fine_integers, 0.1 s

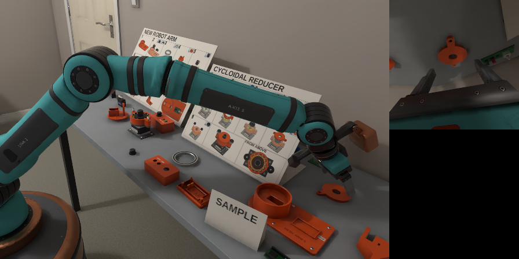R 446 -1016 53, 36 -45 -82, 78 62 0, 94. Camera -304 -900 508, 81 36 -45, 43 -90 5
44575,-101617,5333,11173,23121,-3490,9368

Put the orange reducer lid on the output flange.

44811,-101829,4756,11174,23120,-3491,9368
